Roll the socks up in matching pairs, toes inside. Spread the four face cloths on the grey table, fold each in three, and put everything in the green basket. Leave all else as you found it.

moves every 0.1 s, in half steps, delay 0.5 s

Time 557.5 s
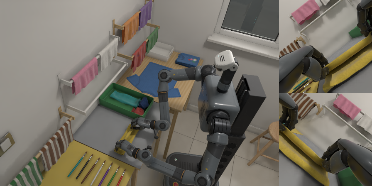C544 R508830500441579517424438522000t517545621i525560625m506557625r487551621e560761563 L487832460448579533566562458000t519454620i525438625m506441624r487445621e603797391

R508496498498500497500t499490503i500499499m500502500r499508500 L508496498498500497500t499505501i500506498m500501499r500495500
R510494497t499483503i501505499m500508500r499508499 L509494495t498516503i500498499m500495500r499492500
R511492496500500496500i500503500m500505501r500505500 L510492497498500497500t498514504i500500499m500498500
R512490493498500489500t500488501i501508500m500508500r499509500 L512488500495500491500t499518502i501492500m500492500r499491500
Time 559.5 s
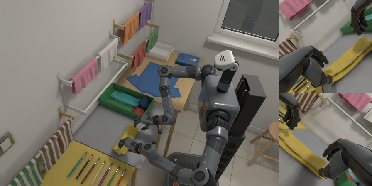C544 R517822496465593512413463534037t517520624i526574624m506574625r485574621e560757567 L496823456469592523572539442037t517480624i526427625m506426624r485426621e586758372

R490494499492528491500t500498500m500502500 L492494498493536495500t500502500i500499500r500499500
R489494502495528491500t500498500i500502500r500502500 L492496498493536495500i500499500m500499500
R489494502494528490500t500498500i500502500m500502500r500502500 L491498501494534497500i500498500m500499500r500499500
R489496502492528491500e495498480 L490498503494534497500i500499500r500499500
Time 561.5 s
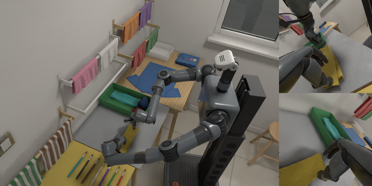C544 R506820499499600491491508599049t517514624i527580624m506580625r484580621e557757553 L487825456507598517457518412044t517484624i526423625m506423625r485422621e548754408

R501508497 L502522499
R502510499 L500524500
R501510502 L498526501
R500510500 L502530499499500498500e505536541
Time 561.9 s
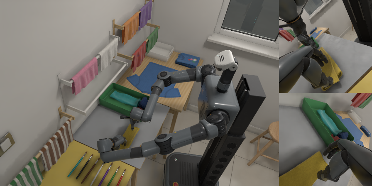C544 R506821499500599486504514599050t517513624i527580624m506580625r484580621e558759553 L487829456509599514444516419044t517484624i526423625m506423625r485422621e546758419

R500508500 L502524499e507536544
R500504500 L498512501e507522528
L499506503501500502500i500499500m500499500e503510510
hold
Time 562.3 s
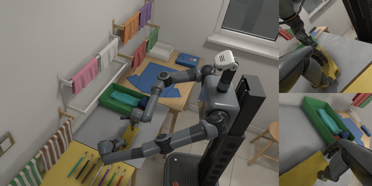C544 R506823499500599486504514599050t517513624i527580624m506580625r484580621e558760553 L487833456509599514444517419044t517484624i526423625m506423625r485422621e546763424

hold
L502506499
hold
Lt499505500i500497499m500497500r500498500
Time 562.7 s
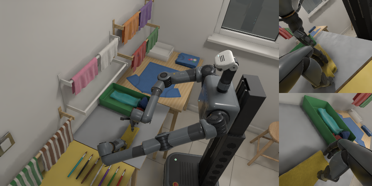C544 R506824499499599486503514599050t517513624i527580624m506580625r484580621e558760552 L487836456509599513444516419044t517483623i526423625m506423624r485422621e547768430

L501506497496500500500e495484480
L498504497493500504500t499506501i500497500m500496501r500498500e492468458
L497502495492500507500t499510500i500495500m500494500r500496500e494470457
L497502495494500506500t499509500m500496500r500498500
L498504497500500500500t500508500i500496500m500495500r500496500
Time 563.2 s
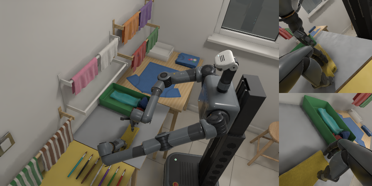C544 R506824499499599486503514599050t517513624i527580624m506580625r484580621e558761552 L487836456509599513444516419045t517483623i526421624m506421624r485421621e547768430

L499504498504500495500t501501500
Lt501498500
L500506500502500499500
Lt501497500r500501500e501502497
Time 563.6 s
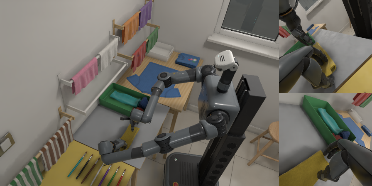C544 R506824499499599486503514599050t517513624i527580624m506580625r484580621e558761552 L486836455506599509443510418059t516491623i527416624m506416624r484418621e546763423

Lm500501500r500501500e500498493
Lt500497500i500501500
hold
L504506502t500496500i500503500m500502500r500503500
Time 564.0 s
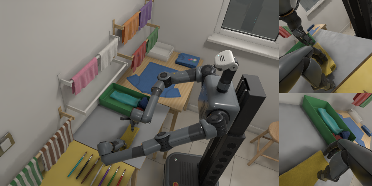C544 R506824499499599486503514599050t517513624i527580624m506580625r484580621e558761552 L486836455507599511444513418061t517492623i527414624m506414625r484415621e547767429

L506506503502498499500m500501500r500504500e500496484
L507506505t501487499i499507500m500503499r500504500e499490475
L507506505503498498500t502476497i499512499m500506499r500504500
L507506505502496496500t502474496i499514499m500508499r500503500
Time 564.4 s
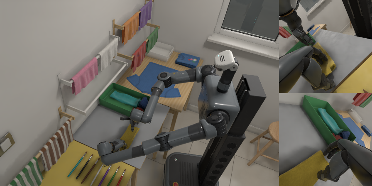C544 R506824499499599486503514599050t517513624i527580624m506580625r484580621e558761552 L486836455507599511444513418060t517491623i527415624m506414625r484416621e547767428

L506504503t502472493i499518497m500511499r500505500
L504502502502498499500t502477493i499518497m500512499r501507500
L502502499502496499500t501485495i499514497m500511499r501509500
L502504499503496498500t500496500i499508499m500508500r501509500
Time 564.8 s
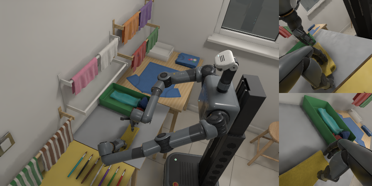C544 R506824499499599486503514599050t517513624i527580624m506580625r484580621e558761552 L487836456507599512445514418045t517481623i527421624m506418624r484420621e547765425

L501504497503496498500t499501502i500506499r501508500
L502504499503496498500t499504503i500504500r501506500
Lt499504502m500503500r501506500
L501504497503498498500t500504502i500502500
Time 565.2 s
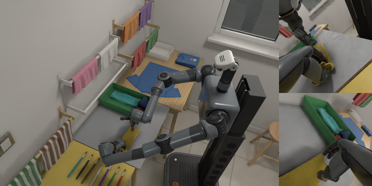C544 R506824499499599486503514599050t517513624i527580624m506580625r484580621e558761552 L487836456509599513447516417006t519456617i525435623m506430623r485427621e547764422

L499506498503496498500r500504500
L500506500503496498500t500501501i500502500
Lt500492498i500506499m500504500
Lt501485494i499510497m500506499r500502499
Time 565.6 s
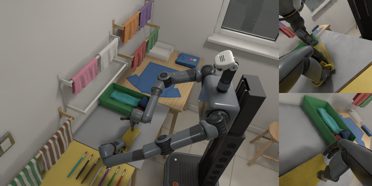C544 R506824499499599486503514599050t517513624i527580624m506580625r484580621e558761552 L488836456509598516449519416007t518460620i525437623m506434623r486435621e547765422

L499506498497500499500t502478490i499514495m500509498r500503499
Lt502479489i499515494m500509497r500504499
L500506496497500502500t503480490i499516494r500503500
L500506496t503480490m500508497r500503500
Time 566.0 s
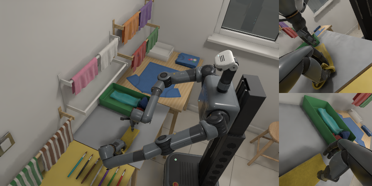C544 R506824499499599486503514599050t517513624i527580624m506580625r484580621e558761552 L488836456510598519452522415006t518460621i525439624m506436624r486438622e548766423

hold
L498506497t503479490i499517494
Lr500502500
hold
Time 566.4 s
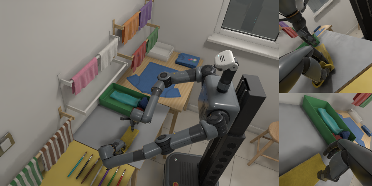C544 R506824499499599486503514599050t517513624i527580624m506580625r484580621e558761552 L488836456510598518451521415002t518457620i525439623m506438623r486440621e548766423

Li499518493m500509497r500502500
Lt503478489
R500502500
R501510502
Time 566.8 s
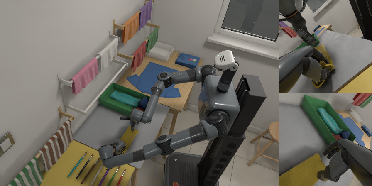C544 R506824499499599486503514599050t517513624i527580624m506580625r484580621e558761552 L487836456510598518451521415001t518457620i525439624m506439623r486442621e548766423

R503520505 Lr500502499
R503524505
R500524504
R498526501
R500528500
R499528498
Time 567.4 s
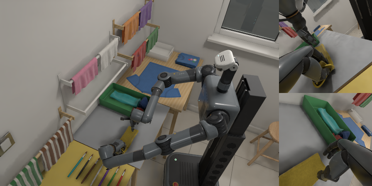C544 R507826499499599486503514599050t517513624i527580624m506580625r484580621e558762553 L487836456510598518451521415001t518457620i525439624m506439624r486442621e548766423

R497526499e500504493
R498516501
R500506500
hold
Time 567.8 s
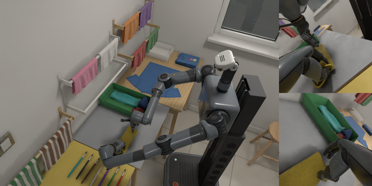C544 R507831500500599486503514599050t517513624i527580624m506580625r484580621e559764552 L487836456510598518451521415001t518457620i525439624m506439624r487443621e547766423

hold
hold
hold
R497502499
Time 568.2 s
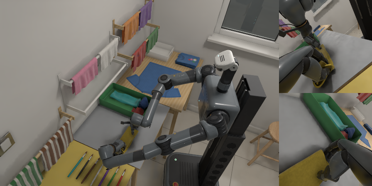C544 R507835500499599486503514599050t517513624i527580624m506580625r484580621e559765551 L487836456510598518451521415001t518457620i525439624m506439624r487443621e547766423

hold
Rt500500499
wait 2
R498502497t500503500i500498500m500499499r500495500
R499504494497500499500t501512500i500494500m500496499r501494500
R499502494t501523497i499488499m500493499
R497502495497500499500t503533492i499482497m500490498r500496500
R497502495496500500500t503530491i499482496m500489498r501494500
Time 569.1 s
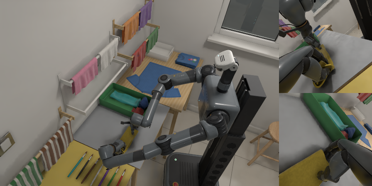C544 R507835500499599486503514599050t517513623i527580624m506580625r484580621e559765551 L487836456510598518451521415001t518457620i525439624m506439624r487443621e547766423

R500504496t502520493i499487497m500489498r501492500
R500504496497500499500t500506499i499493499r501492500
R498502497496500500500t499501501i500495500m500495501r501493500
R498502497t499498502i500496500r501494500
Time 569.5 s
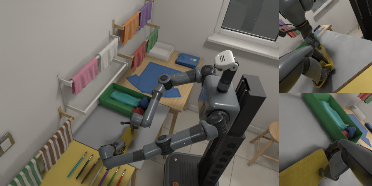C544 R506836498500599483503517599015t518537620i525566623m506572623r485574621e559765551 L487836456510598518451521415001t518457620i525439624m506439624r487443621e547766423

R499504498497500499500t499498501r500495500
R499504498496500500500t499497502i500497500m500497500r500496500
R499502498t499499501m500497500r500497500 Lr500501500
R499502498t500505499i500494499m500496499
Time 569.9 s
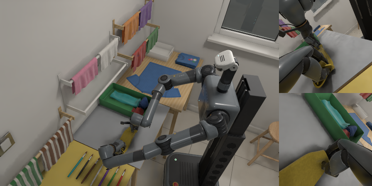C544 R506836498499598481503519598006t519541619i525563623m506565623r486565621e560765552 L487836456510598518451521415001t518457620i525439624m506439624r487443621e547766423

R498502497t500509497i499492498m500495498r500497500
R498502497502500499500t501515494i499489496m500493497
Rt502519492i499487495m500492497
R499502498504500500500t502522490i499485494m500491497
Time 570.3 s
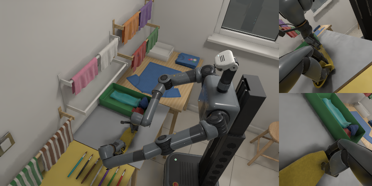C544 R506836497499598478503522598007t518539621i525561624m506563624r486560621e560766553 L487836456510598518451521415001t518457620i525439624m506439624r487443621e547766423

Rt503523489i499485494m500491497r500499500
Ri499484494m500491497r500498500
R499504498502500499500t503523489i499483494m500490496
Rt503524489r500498500
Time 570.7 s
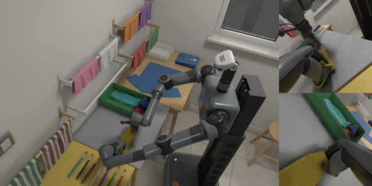C544 R506836497499598479504521598003t518540621i525560624m506561624r486558621e560766552 L487836456510598518451521415001t518457620i525439624m506439624r487443621e547766423

Rm500490496
Rt503525488i499482493m500489496r500498500
hold
R500500500 L499504498
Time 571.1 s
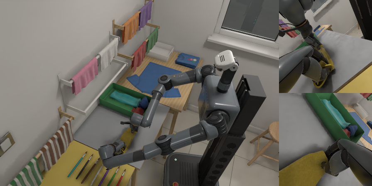C544 R506836497499598481504519598003t518541621i525560624m506560624r487556621e560765551 L487836456510598518451521415001t518457620i525439624m506439624r487443621e547766423

R500488500504500500500i498481492m500489495r500499500 L501492497496500500500
R498474501509500499500r500499500 L502476499497502502500
R498466501511502498500m500489495 L503464501498504501500i498519493
R501464502509502499500 L503460501
R502464503509502499500 L502460503498502501500m500508497r500501500
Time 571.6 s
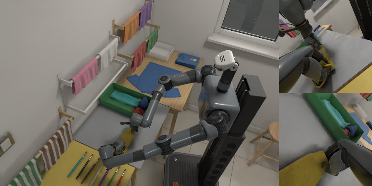C544 R506835497499598481504519598002t518541621i525560624m506560625r487554621e559765550 L487836456510598518451521415001t518457620i525439624m506439624r487443621e547766423

R500466504509502499500t503525488 L502464503498502501500t503477489m500508497
R501480502 L501476502
R500494500503500501500 L502492499500502500500m500509496r500501500
R500500500t503525488e497492499 Lt503476488i498520492
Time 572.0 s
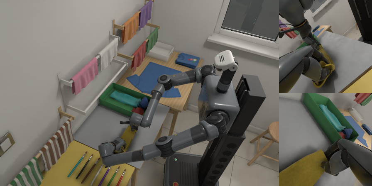C544 R506829497500599488505512599002t518541621i525560624m506559625r487554621e558763549 L488830456510598516450518416000t518457620i525440624m506440624r487444621e547759415

Rr500499500 Lr500501500
hold
Rm500488495 Lr500501500
hold
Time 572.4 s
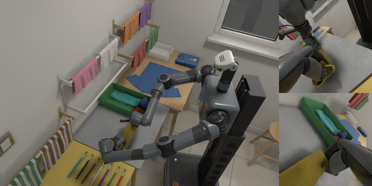C544 R506824498500600493506507600002t518541621i525560625m506560625r487554621e558761548 L488825456509598515448517416000t518457621i525440625m506440624r487445621e547755412

Rt503525487i498480492
R501500502t503526487
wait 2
Rm500488494r500499500
hold
R494484510500494500500e495482512 L504488507500494500500
R486460527500484500500e490450534 L513466518500484500500
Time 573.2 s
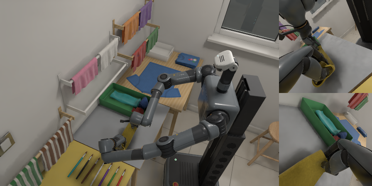C544 R507824498499600493506507600002t518541621i525560625m506559625r487553621e557760548 L488825456509598515448517416000t518457621i525440625m506441624r487446621e547755413

R482448541500480500500e489432545 L521452525500476500500
R481448543499478498500e495438547 L524450530500474500500
R479454544499478498500 L524456533501474502500
R479464544500478500500 L522464534501474502500e520464458
R480474542500476500500 L522472534502474499500
R482482541500476500500i498479491 L526478536503476498500
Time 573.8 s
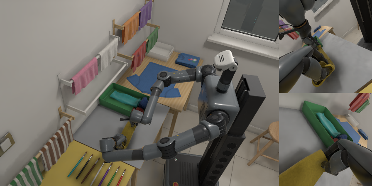C544 R504819502500600493498507600001t518541621i525560625m506559625r487552621e556751554 L490820459508598515455517412000t518457621i525440625m506441624r487446621e549749404

R484486540503476501500 L526482536504476500500
R484488540503476501500 L525484539507474500500
R484490540501476502500e512480537 L526486541507476500500
R486492540501474502500 L524490542504476500500
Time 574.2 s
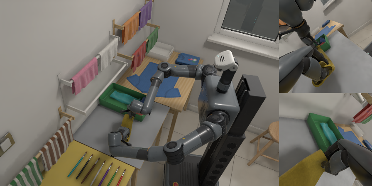C544 R499809513502600493478507597001t519542621i525560625m506559625r487552621e556744564 L495811467504599517476517404000t517457621i525440625m506441624r487446621e554741395

R485492541501474502500 L524492546504476500500
R484496540503476501500 L525494548504476500500
R484500540503474501500 L526494549504474500500
R483500542501472502500 L527496554505472501500m500510496
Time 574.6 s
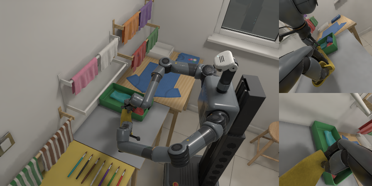C544 R496807522502600495460506592001t519542621i525560625m506559625r487552621e559740572 L501807476501598521495521402000t517457621i525440625m506441624r487446621e558738389

R482502545501472502500 L527498558505470501500
R481504548501472502500 L525496564505472501500
R481508548501470502500 L525498571504472502500
R480508546499470503500 L523498572504470502500
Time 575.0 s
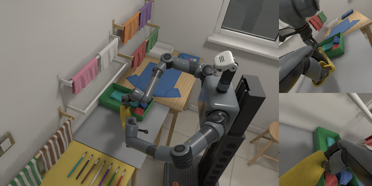C544 R492806529502600497445504584001t519542621i525560625m506559625r487552621e563738580 L505806485497597523511523403000t516457621i525440625m506440624r487446621e560736388

R479508544499470503500 L523498572505470501500
R479510544502472503500 L522498570504470502500
R480514542502472503500 L521500571504470502500
R479518540498470501500 L518504575503470505500
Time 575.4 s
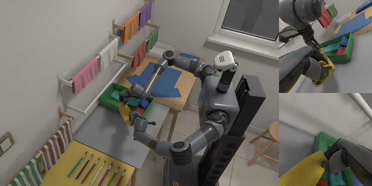C544 R488806539502600499428502569001t520542621i525560625m506559625r487552621e568737589 L510806498491596526532527409000t516457621i525441624m506440624r487446621e555729394

R479524540498470501500m500489495 L517506581503470505500t506476488
R481530539500470500500 L513508583503470505500e483490618
R481534534500470500500 L508510578503470505500e490498610
R477532527499470503500 L500512567503470505500e496512597
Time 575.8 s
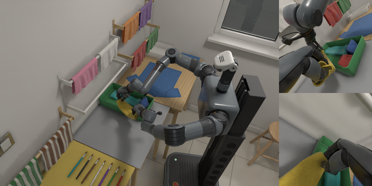C544 R483809549500600500414500552001t520542621i525561625m506558625r487552621e573737595 L515805515484595526551531420000t515457621i525441624m506440624r487446621e548715414

R474532522498476501500t501526487 L492512553503474505500e499520574
R468526516500486500500 L482512541502484503500e499522547
R464524514501492502500 L475516533501492502500r500501500e498524533
R464524514501494502500 L470518529503494501500e499526531
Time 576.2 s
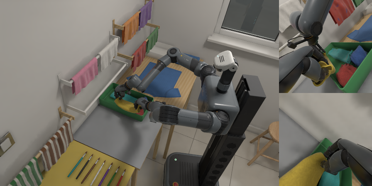C544 R479814557501600500405501530000t521542621i525561625m506558625r487552621e576739598 L517806532475594524567535435000t514457621i525442624m506440624r487446621e544712438

R466520517500494500500 L471520526503494501500
R468518516498494501500 L470522524500496500500
R470516515500496504500 L471520522500496500500
R470516513501498506500 L473520518
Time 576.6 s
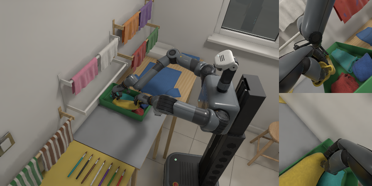C544 R472821562500600500401500515000t521542621i525561625m506557625r487552621e574743595 L514809542469593521576538447000t514457621i525442624m506440625r487446621e544717451

R472512512501500506500 L476522514
R475510512502500508500 L476524511
R482506508501500506500 L483518507
R492502502m500489495 L493508504e501506506
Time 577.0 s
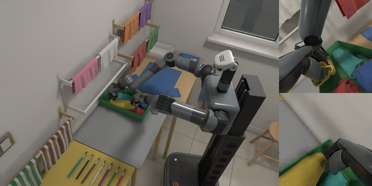C544 R465826566500600499401500511000t521542621i525561625m506557625r487552621e570746590 L507814548467592521578539450000t514456621i524442624m506440625r487446621e544723456

R498500501
hold
hold
hold
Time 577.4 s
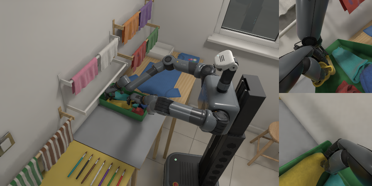C544 R458829568495600500401495510000t521543621i525561625m506557625r487552621e568750586 L501819550467592521578539451000t514456621i524442624m506440625r487446621e544729458

hold
R499506503500500504500i498478491 L501512502
R498510504501500506500 L499522503
R498514504501500506500r500499500 L500528504
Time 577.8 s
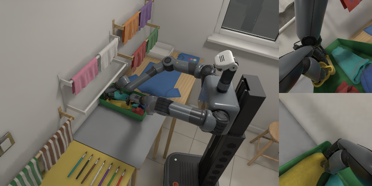C544 R458829568495600500401495510000t521542621i525561625m506557625r487552621e568750586 L501819551467592521578539451000t514456621i524442624m506440625r487446621e544729458

R496514505501500506500 L498526504
R496516505501500506500 L499526503e497538495
R497512502499500505500 L499524503e498538492
L500514500
R498502501501500502500
